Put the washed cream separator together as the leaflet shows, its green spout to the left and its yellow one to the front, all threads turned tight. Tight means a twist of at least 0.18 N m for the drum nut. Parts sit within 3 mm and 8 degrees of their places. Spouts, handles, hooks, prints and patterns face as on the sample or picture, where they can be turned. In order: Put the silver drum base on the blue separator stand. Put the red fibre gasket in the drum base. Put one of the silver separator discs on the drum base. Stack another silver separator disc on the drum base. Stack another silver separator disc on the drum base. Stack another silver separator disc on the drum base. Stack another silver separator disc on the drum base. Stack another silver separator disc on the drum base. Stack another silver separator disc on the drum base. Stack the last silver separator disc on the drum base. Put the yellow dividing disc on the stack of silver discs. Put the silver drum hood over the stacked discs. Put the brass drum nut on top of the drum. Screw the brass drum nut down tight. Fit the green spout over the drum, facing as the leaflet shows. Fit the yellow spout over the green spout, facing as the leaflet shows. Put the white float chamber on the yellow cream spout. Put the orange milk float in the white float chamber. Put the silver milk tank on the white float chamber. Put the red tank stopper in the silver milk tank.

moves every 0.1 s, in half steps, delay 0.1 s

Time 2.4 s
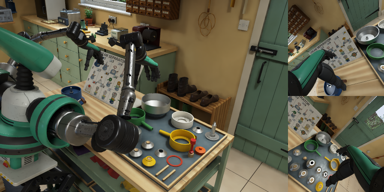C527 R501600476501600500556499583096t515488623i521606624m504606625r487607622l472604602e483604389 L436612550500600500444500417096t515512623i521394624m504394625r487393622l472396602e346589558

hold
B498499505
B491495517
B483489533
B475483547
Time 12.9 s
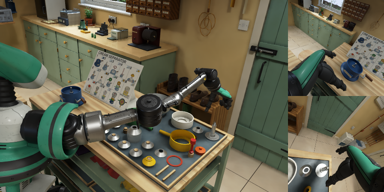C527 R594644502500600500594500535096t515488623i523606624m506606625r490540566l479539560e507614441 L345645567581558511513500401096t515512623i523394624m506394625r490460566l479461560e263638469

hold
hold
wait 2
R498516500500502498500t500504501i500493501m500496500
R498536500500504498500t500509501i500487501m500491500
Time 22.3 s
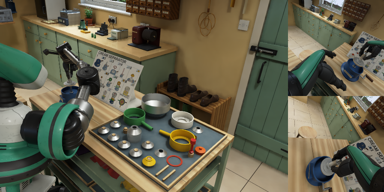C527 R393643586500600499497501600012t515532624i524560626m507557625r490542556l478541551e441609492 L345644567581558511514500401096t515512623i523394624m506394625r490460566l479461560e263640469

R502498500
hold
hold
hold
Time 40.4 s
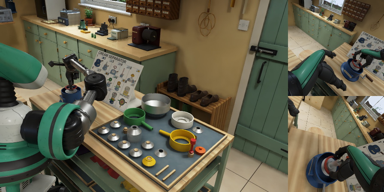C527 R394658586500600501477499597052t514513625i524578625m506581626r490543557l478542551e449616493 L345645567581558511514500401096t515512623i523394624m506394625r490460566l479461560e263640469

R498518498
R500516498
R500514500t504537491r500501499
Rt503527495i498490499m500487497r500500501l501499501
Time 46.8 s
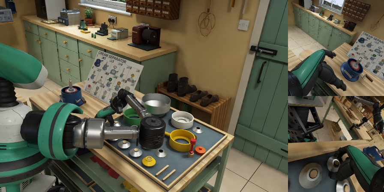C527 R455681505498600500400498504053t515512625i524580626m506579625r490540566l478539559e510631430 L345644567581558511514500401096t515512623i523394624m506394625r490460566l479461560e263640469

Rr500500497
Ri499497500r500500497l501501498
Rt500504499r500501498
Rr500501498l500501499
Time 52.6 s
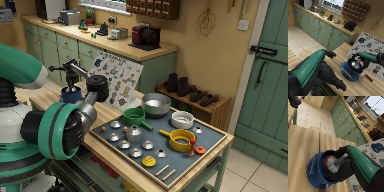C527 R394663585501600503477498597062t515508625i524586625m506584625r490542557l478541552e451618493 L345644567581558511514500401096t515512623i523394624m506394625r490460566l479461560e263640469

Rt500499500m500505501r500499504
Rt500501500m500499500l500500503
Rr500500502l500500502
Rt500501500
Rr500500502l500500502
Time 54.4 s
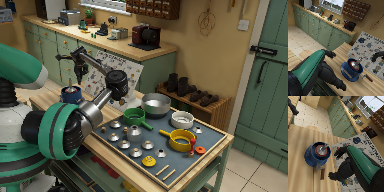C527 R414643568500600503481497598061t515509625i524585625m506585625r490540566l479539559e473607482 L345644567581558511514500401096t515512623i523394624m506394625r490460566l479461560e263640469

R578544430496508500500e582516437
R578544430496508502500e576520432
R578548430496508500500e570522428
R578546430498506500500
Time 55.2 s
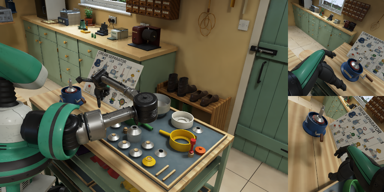C527 R449662537500600502492498600062t515508625i524585625m506586625r490540566l478539560e506618446 L345644567581558511514500401096t515512623i523394624m506394625r490460566l479461560e263640469

R576542434498506500500
R570540438498504500500
R562534446498504500500
R545524459
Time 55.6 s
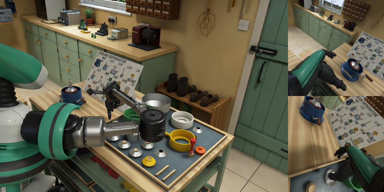C527 R464671523500600501496499600062t515508625i524585625m506586625r490540566l478539560e511624426 L345644567581558511514500401096t515512623i523394624m506394625r490460566l479461560e263640469

R529516475
R514508488
hold
hold
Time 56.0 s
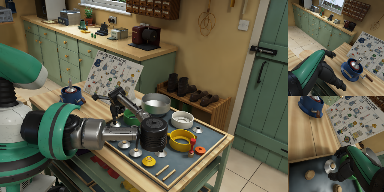C527 R469673520500600501496499600062t515508625i524585625m506586625r490540566l478539560e511625421 L345644567581558511514500401096t515512623i523394624m506394625r490460566l479461560e263640469

hold
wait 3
R504518496
R508536492502500502500
R506538494504500502500
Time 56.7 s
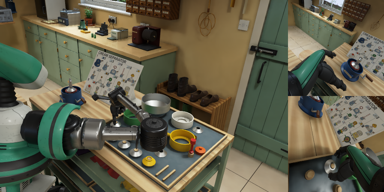C527 R469675519500600500496500600062t515508625i524585625m506586625r490540566l478539560e511625420 L345644567581558511514500401096t515512623i523394624m506394625r490460566l479461560e263640469

R502528498
hold
R498504500
hold
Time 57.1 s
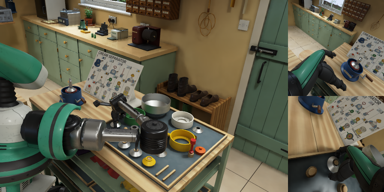C527 R470681519499600502496498600062t515508625i524585625m506586625r490540566l478539560e511627419 L345644567581558511514500401096t515512623i523394624m506394625r490460566l479461560e263640469

Rt500505500i500495500m500495500
hold
Rt500505500i500495500m500495500
Rt500504500i500495500m500495500
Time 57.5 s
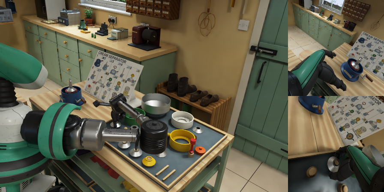C527 R469681519499600502496498600054t515512625i524581625m506581625r490540566l478539560e511627419 L345644567581558511514500401096t515512623i523394624m506394625r490460566l479461560e263640469

Rt500502500i500499500m500499500l501500499
Rt500504500i500499500r500501498l501501498
Rt500506500i500499500m500499500r500500497l501500497
Rr500500497
Rt500504500i500497500m500497500r500500497l500500498
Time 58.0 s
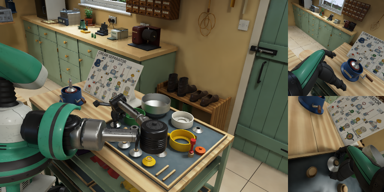C527 R469681519499600502496498600053t515513625i524581626m506581626r490540564l479539558e511627419 L345644567581558511514500401096t515512623i523394624m506394625r490460566l479461560e263640469

Rm500497499l500501498
Rr500501498
R500490500
R500472500
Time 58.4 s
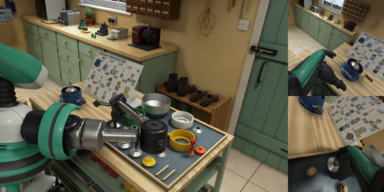C527 R469681519499600502496498600053t515513625i524580626m506580625r490541561l479540555e511627419 L345644567581558511514500401096t515512623i523394624m506394625r490460566l479461560e263640469

R494450506
R479434517
R463430533
R447434546498500498500e493468582
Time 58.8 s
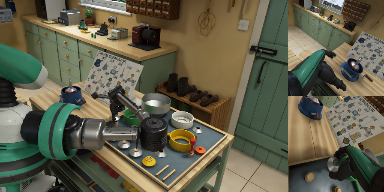C527 R465667523499600502496498600053t515513625i524580626m506580625r490541561l479540555e511624425 L345644567581558511514500401096t515512623i523394624m506394625r490460566l479461560e263640469

R436444558e485462596
R430454562e475462599
R426464564
R424468566
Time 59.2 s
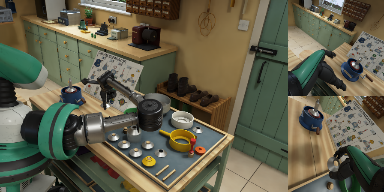C527 R453658534500600501496499600053t515513625i524580626m506580625r490541561l479540555e508618440 L345644567581558511514500401096t515512623i523394624m506394625r490460566l479461560e263640469

R424472566
R424474566500502500500
R424472566e439470580
R424474566
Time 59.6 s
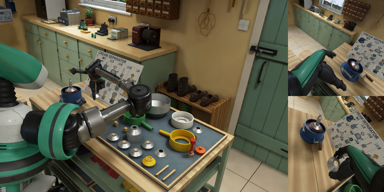C527 R436652548500600500497500600053t515513625i524580626m506580625r490541561l479540555e498613460 L345644567581558511514500401096t515512623i523394624m506394625r490460566l479461560e263640469

R424472566
R424472566
R424472566
R424472566t501505499i499498499e410484555
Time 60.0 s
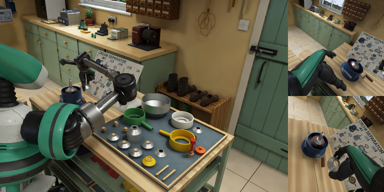C527 R418645565500600500497500600053t515513625i524580626m506580625r490541561l479540555e478607479 L345644567581558511514500401096t515512623i523394624m506394625r490460566l479461560e263640469

R424474568500500498500e403486547
R426474568e395488541
R428480564502500500500
R434492560
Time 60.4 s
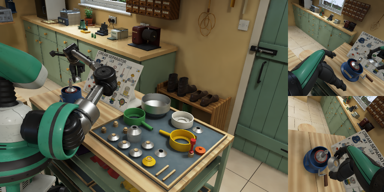C527 R403641577501600499497501600053t516513624i524580625m506580625r490541561l479540555e461605487 L345644567581558511514500401096t515512623i523394624m506394625r490460566l479461560e263639469

R451508546
R473518527
R492516512
R500508504
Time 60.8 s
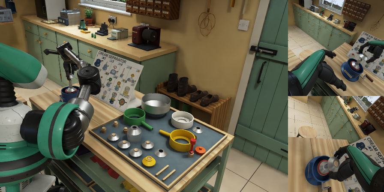C527 R394643585501600499497501600053t516513624i524580625m506580625r490541561l479540555e443607492 L345645567581558511514500401096t515512623i523394624m506394625r490460566l479461560e263639469

R502502500
hold
hold
hold
hold
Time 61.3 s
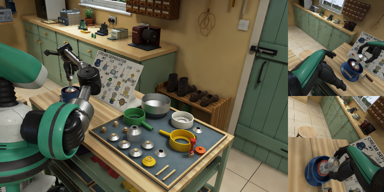C527 R394643586500600500497500600053t516513624i524580625m506580625r490541561l479540555e443608492 L345644567581558511514500401096t515512623i523394624m506394625r490460566l479461560e263639469

Rt499504500i500498500
hold
hold
R498518498500500502500t500508499i500496500m500497499r500501499l500500499
R498536496t500509499r500501498l500501498
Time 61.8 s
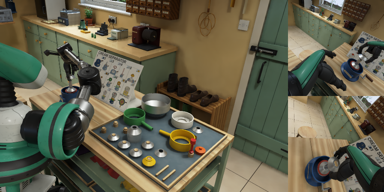C527 R394645586500600500497500600052t515513624i524580625m506580625r490541560l479540555e443609492 L345644567581558511514500401096t515512623i523394624m506394625r490460566l479461560e263639469

R500538498502500502500t500510499m500496500r500500497
R502530500i499495500r499501497l500501498
R500526498m500495500l500501498
R500526498r500501498
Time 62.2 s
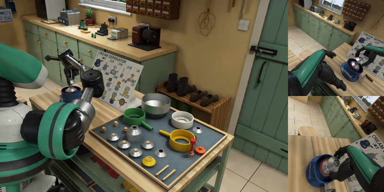C527 R394651585499600501497499600052t515514624i524580625m506580625r490542557l478541553e446611492 L345644567581558511514500401096t515512623i523394624m506394625r490460566l479461560e263639469

R500538500
R500548500e504516504
R500542500e504512502
R502530500t501507500i500497500m500496500e504510502
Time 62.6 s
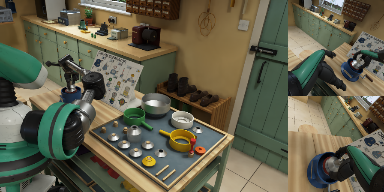C527 R394660585499600501497499600052t515513624i524580625m506580626r490543556l478542552e447615493 L345645567581558511514500401096t515512623i523394624m506394625r490460566l479461560e263640469

R500514498t500502500i500499500m500499500
Rt500499500i500501500m500501500
Ri500501500m500502500
Rt500499500i500502500m500502500
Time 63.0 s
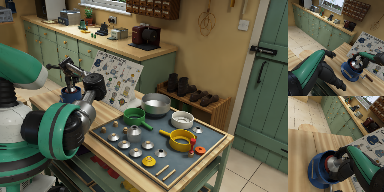C527 R394663585499600501497499600055t515512624i524581625m506581626r490543556l478542552e448616493 L345644567581558511514500401096t515512623i523394624m506394625r490460566l479461560e263640469

Rt500498500i500503500m500503500
Rt500495500i500506500m500506500r500499501l500499501
Rt500495500r500497503
Rr500498506l501497503
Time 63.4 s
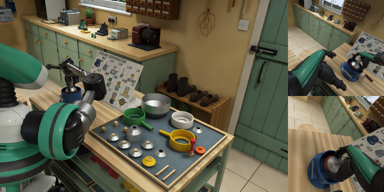C527 R394663585499600501497499600064t515508624i524586626m506587626r490541557l478541552e448616493 L345644567581558511514500401096t515512623i523394624m506394625r490460566l479461560e263640469

Rl501498504
Rr500500503l501499505
Rr500500502l500500504
Rr500500502
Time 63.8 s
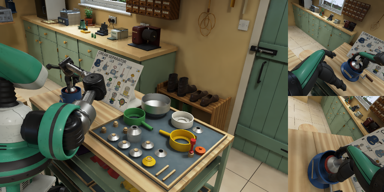C527 R394663585499600501497499600066t515506624i524587626m506588626r490540563l479539558e448616493 L345644567581558511514500401096t515512623i523394624m506394625r490460566l479461560e263640469

Rr500500502l500500502
Rr500500502
R500496500r500500502
R502474500
R502446500
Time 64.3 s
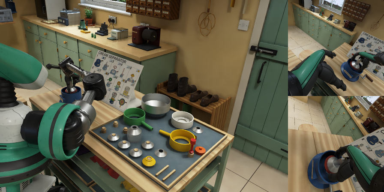C527 R394661585499600501497499600066t515506624i524587626m506588626r490540566l479539560e447615493 L345644567581558511514500401096t515512623i523394624m506394625r490460566l479461560e263640469

R500418500
R502404494500498500500t500502500i500498500m500498500
R521412473500492500500t500507500i500497500m500497499e532460485
R544434449500486500500t500502500i500499500m500498500e575462478
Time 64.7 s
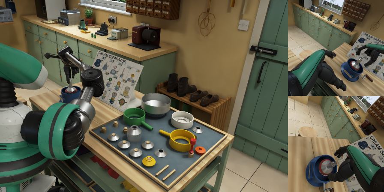C527 R395643583499600501494499600062t515508624i524585626m506586625r490540566l479539560e449608491 L345644567581558511514500401096t515512623i523394624m506394625r490460566l479461560e263640469

R560468430500480500500e607478467
R569502418498476500500
R569518416498474500500
R569528416498474500500
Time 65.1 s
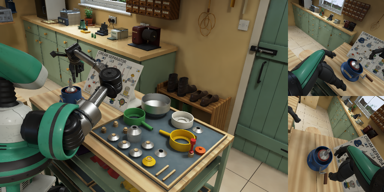C527 R409640567499600502478498598062t515509624i524586626m506585626r490540566l479539560e473607482 L345644567581558511514500401096t515512623i523394624m506394625r490460566l479461560e263640469

R567534416498472500500
R567536416498470500500
R567536418496468500500e580526426
R567536418496466500500
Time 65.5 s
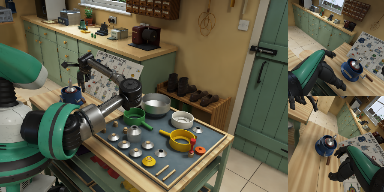C527 R423647550500600501458499591062t515509624i524586626m506585626r490540566l479539560e492613468 L345644567581558511514500401096t515512623i523394624m506394625r490460566l479461560e263640469

R565536418498466500500
R567538418498466500500
R567536418498466500500
R567536418498466500500
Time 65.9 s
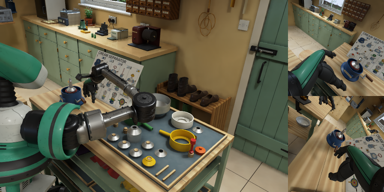C527 R435654535500600501439499580062t515509624i524586626m506585626r490540566l479539560e502618454 L345644567581558511514500401096t515512623i523394624m506394625r490460566l479461560e263639469

R565536418498468500500
R565536418498470500500
R565536418498470500500
R567536418496472500500
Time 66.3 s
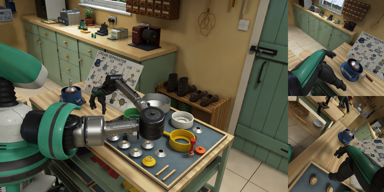C527 R451662515500600501421499561062t515509624i524586626m506585626r490540566l479539560e511624429 L345644567581558511514500401096t515512623i523394624m506394625r490460566l479461560e263639469

R567536418496474500500
R565536420498476500500
R560534426498480500500
R552530434498484502500e492504430
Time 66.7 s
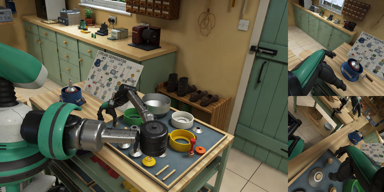C527 R464669498501600501412500547062t515509624i524586626m506585626r490540566l479539560e510625410 L345644567581558511514500401096t515512623i523394624m506394625r490460566l479461560e263639469

R540522449498488500500e492508450
R527514469
R512506484498498500500
hold
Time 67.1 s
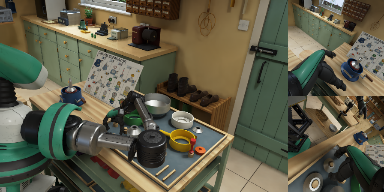C527 R470673491501600500409500542062t515509624i524586626m506585626r490540566l479539560e509626403 L345644567581558511514500401096t515512623i523394624m506394625r490460566l479461560e263640469

hold
hold
hold
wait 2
R498520502502500502500
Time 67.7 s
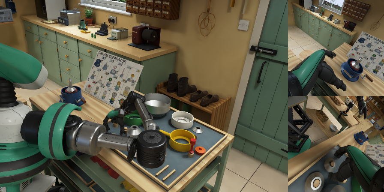C527 R470673490500600500409500542062t515509624i524586626m506585626r490540566l479539560e509626402 L345644567581558511514500401096t515512623i523394624m506394625r490460566l479461560e263640469

R496540504502500504500
R496542502502500504500
R498530500
R500514500
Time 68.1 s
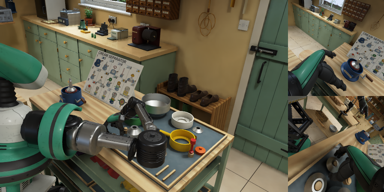C527 R470680491498600501409498542062t515509624i524586626m506585626r490540566l479539560e509626402 L345644567581558511514500401096t515512623i523394624m506394625r490460566l479461560e263640469

R500504500
hold
Rt500503500i500497500m500497500
Rt500505500i500495500m500495500
Rm500495500
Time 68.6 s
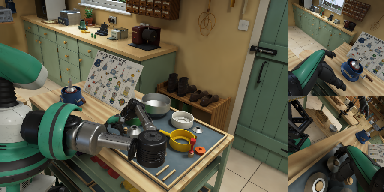C527 R470681491498600501409498542059t515510624i524584626m506584626r490540566l479539560e509626402 L345644567581558511514500401096t515512623i523394624m506394625r490460566l479461560e263640469

Rt500504500i500495500m500494500
Rt500501500i500499500m500499500
Rt500504500i500499500m500499499r500500498l500500499
Rr500500497l500500497
Rt500505500i499498500m500498500
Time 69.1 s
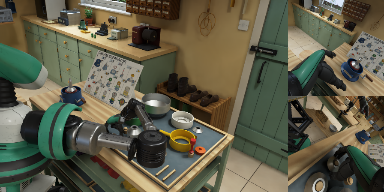C527 R470681491498600501409498542054t515512624i524581626m506581625r490540565l479539559e509626402 L345644567581558511514500401096t515512623i523394624m506394625r490460566l479461560e263640469

Rm500497500r500500497l501501498
Rr500501498l501501498
hold
R500496500
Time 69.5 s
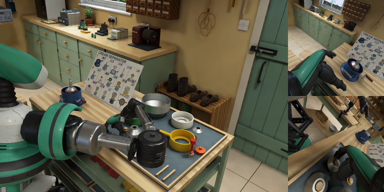C527 R470681491498600501409498542053t515513625i523581626m506580626r490541562l479540556e509626402 L345644567581558511514500401096t515512623i523394624m506394625r490460566l479461560e263640469

R500480500
R498458504500502500500
R485436518500506500500
R471424535500510498500
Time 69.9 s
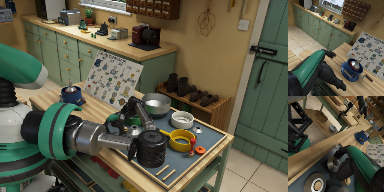C527 R470677491498600501410498543053t515513625i523581626m506580626r491541561l479540555e509626402 L345644567581558511514500401096t515512623i523394624m506394625r490460566l479461560e263640469

R454428555498514498500
R444440568498518500500
R438452576500520500500
R433460580500522500500
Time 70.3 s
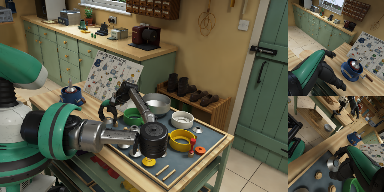C527 R459661504499600500415499553053t515513625i523581626m506580626r491541561l479540555e511625420 L345644567581558511514500401096t515512623i523394624m506394625r490460566l479461560e263640469

R431464582500524500500e493484600
R431468584502524500500e483476600
R431472584502526498500
R431474584502526498500
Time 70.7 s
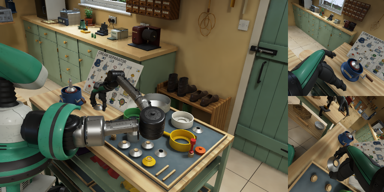C527 R445653523499600500426499567053t515513625i523581626m506580626r491541561l479540555e508621442 L345644567581558511514500401096t515512623i523394624m506394625r490460566l479461560e263639469

R431474584500526500500
R431472586500528500500
R433472584502528498500
R433472584502526498500e435468582
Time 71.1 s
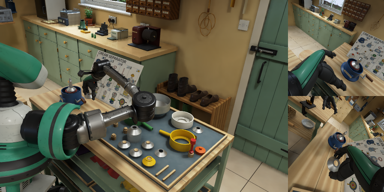C527 R430647541499600499440500580053t515513625i523581626m506580626r491541561l479540555e497616462 L345644567581558511514500401096t515512623i523394624m506394625r490460566l479461560e263639469

R431472584502526500500e428464576
R431472586502526500500e420464570
R433472586502524498500e410470567
R433476586502524498500e402480563
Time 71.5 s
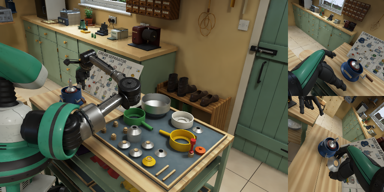C527 R417641557499600499454500589053t515513625i523581626m506580626r491541561l479540555e485610475 L345644567581558511514500401096t515512623i523394624m506394625r490460566l479461560e263639469

R431480586502522498500e392484557
R433484586502520498500e385486546
R440504578502516500500e387496539
R448522568502514500500
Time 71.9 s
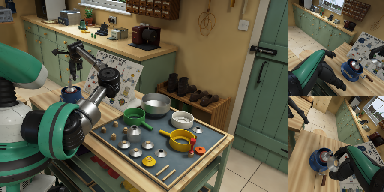C527 R400637577500600499471501596053t515513625i523581626m506580626r491541561l479540555e455606489 L345644567581558511514500401096t515512623i523394624m506394625r490460566l479461560e263640469

R469530545502510498500
R487532522
R502520508502502500500
hold
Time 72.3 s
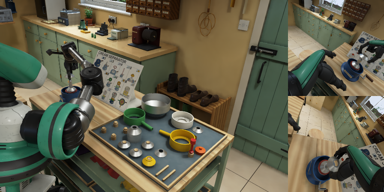C527 R394642585500600499476501597053t515513625i523581626m506580626r491541561l479540555e445608492 L345645567581558511514500401096t515512623i523394624m506394625r490460566l479461560e263639469

R502500500502500500500
hold
hold
R502500500
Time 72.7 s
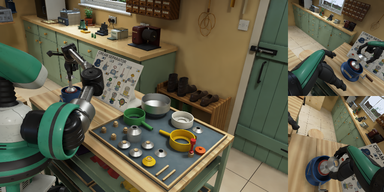C527 R394643585500600500476500597053t515513625i523581626m506580626r491541561l479540555e446609492 L345644567581558511514500401096t515512623i523394624m506394625r490460566l479461560e263639469

hold
hold
hold
R500518500502500502500t500508499i501496499m500496499r499501498l500500499
R502536500t500509499r499500497l500500498
